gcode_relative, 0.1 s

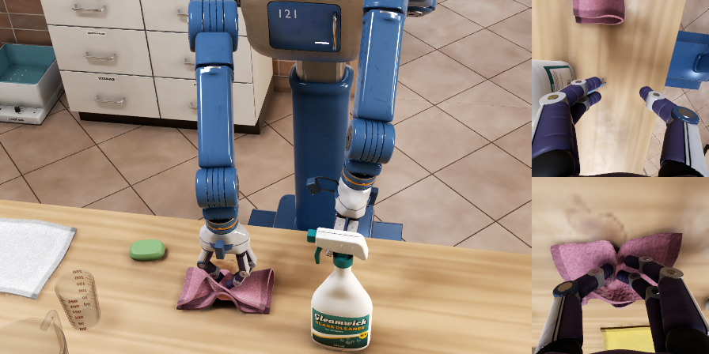R 669 -73 24, 1 2 -100, -4 100 2, 8, tips 0 -18 144, 12 13 145, -12 1 145. L 617 129 116, 2 -21 -98, -100 -6 0, 54, tips 0 36 146, 12 -35 147, -12 -36 147. Camera 1586 227 1113, -73 -17 -66, -19 98 -5

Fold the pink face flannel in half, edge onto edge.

T1 G91 G1 X0.3 Y0.8 Z5.8 A0.0 B0.0 C0.0 S0.4
T2 G91 G1 X0.0 Y0.0 Z0.0 A0.0 B0.0 C0.0 S54.7
